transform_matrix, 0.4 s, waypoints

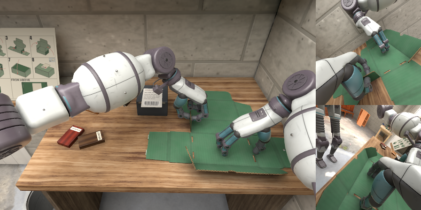R 694 -316 842, 1 0 -100, -23 97 0, 82, tips 21 6 153, 31 109 155, 6 109 154. L 787 -139 854, 0 0 -100, -22 98 -1, 0, tips 25 -49 132, 33 -68 135, 9 -56 80. Base. Camera 236 -166 1379, 73 20 -65, 25 -97 -1
right matrix: -0.973 -0.232 0.007 0.694 -0.232 0.973 0.005 -0.316 -0.008 0.003 -1.000 0.842; gripper: 0.082; thumb: 0.021 0.006 0.153; index: 0.031 0.109 0.155; middle: 0.006 0.109 0.154
left matrix: -0.976 -0.220 0.003 0.787 -0.220 0.976 -0.005 -0.139 -0.002 -0.005 -1.000 0.854; gripper: 0.000; thumb: 0.025 -0.049 0.132; index: 0.033 -0.068 0.135; middle: 0.009 -0.056 0.080
base: 0.000 0.000 0.000

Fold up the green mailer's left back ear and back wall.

right matrix: -0.974 -0.227 0.016 0.694 -0.227 0.973 -0.029 -0.316 -0.009 -0.032 -0.999 0.828; gripper: 0.083; index: 0.029 0.109 0.154; middle: 0.005 0.110 0.155
left matrix: -0.963 -0.218 0.160 0.772 -0.216 0.976 0.036 -0.142 -0.164 0.000 -0.987 0.861; gripper: 0.001; thumb: 0.027 -0.061 0.126; index: 0.030 -0.055 0.127; middle: 0.009 -0.056 0.079
